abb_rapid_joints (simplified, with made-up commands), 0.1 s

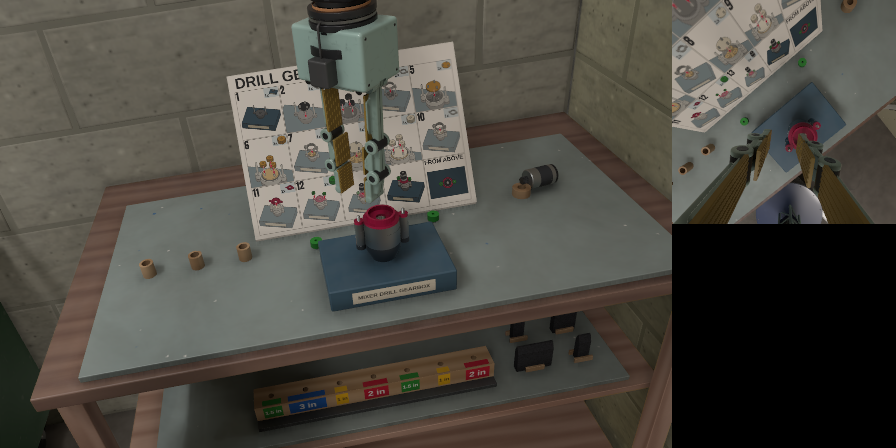R joints 39 41 107 0 32 9, 610 -464 182, 0 0 -100, -74 -67 0, 45. Torso joints 164. Camera -162 -364 637, 82 -6 -56, -15 -98 -11
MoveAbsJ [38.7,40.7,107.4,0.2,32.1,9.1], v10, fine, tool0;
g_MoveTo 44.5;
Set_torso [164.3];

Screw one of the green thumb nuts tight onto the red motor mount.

MoveAbsJ [35.8,41.0,106.6,0.1,32.7,-7.8], v300, fine, tool0;
g_MoveTo 34.5;
